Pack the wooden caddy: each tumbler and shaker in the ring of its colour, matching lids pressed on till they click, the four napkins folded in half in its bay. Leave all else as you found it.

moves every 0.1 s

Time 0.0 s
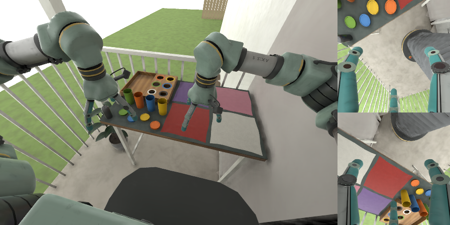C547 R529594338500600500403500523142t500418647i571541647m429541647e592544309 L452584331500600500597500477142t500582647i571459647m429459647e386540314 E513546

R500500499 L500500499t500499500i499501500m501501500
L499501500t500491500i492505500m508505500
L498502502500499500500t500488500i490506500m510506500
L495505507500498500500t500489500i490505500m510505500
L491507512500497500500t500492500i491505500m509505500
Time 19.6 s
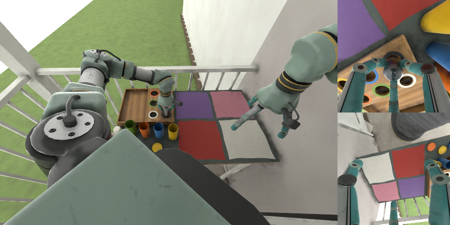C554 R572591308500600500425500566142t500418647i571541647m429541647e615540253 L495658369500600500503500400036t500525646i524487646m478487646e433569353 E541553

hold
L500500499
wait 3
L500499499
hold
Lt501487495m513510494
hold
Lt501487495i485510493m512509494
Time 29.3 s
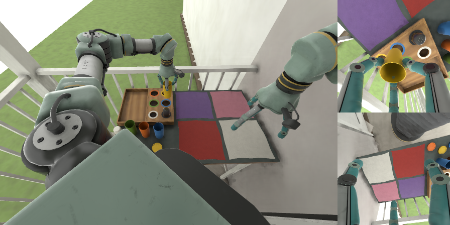C554 R572591308500600500425500566142t500418647i571541647m429541647e615540253 L496627396501600506494506400048t500530646i528484646m471483646e437555356 E541553

L493505546502493500500
L493511544502493500500
L495520537501495500500
L496528529501497500500
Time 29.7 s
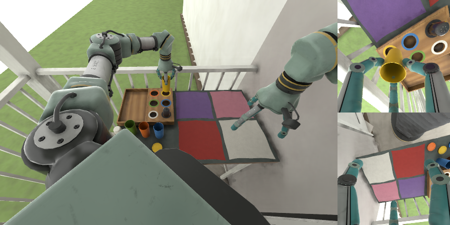C554 R572591308500600500425500566142t500418647i571541647m429541647e615540253 L494631411500600507501507400048t500530646i528484646m471483646e446558357 E541553

L498531518i484508494
L498529509
L499522503
L499515500
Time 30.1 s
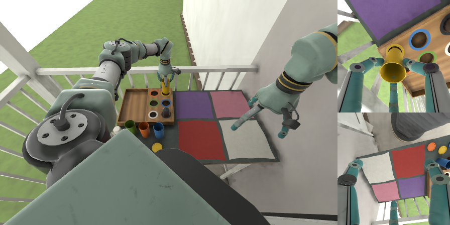C554 R572591308500600500425500566142t500418647i571541647m429541647e615540252 L493640416500600507502507400048t500530646i528484646m471483646e452564358 E541553

hold
hold
hold
hold
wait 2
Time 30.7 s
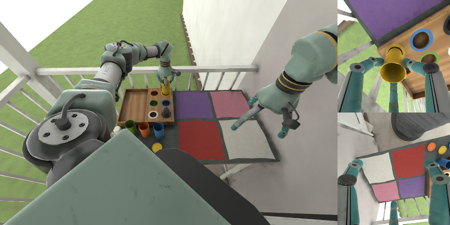C554 R572591308500600500425500566142t500418647i571541647m429541647e615540252 L493643417500600508502508400048t500530646i528483646m471483646e453565358 E541553

L500501498
L500502498
L500504498
L500505498
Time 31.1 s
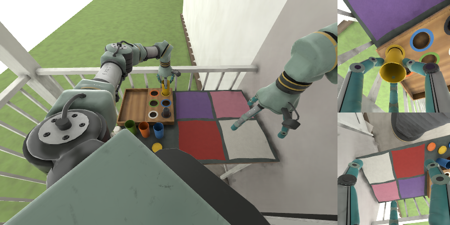C554 R572591308500600500425500566142t500418647i571541647m429541647e615540252 L493644417500600508502508400048t500530646i528483646m471483646e453565358 E541553

L500506498
L499507498
L499507499
L499507499
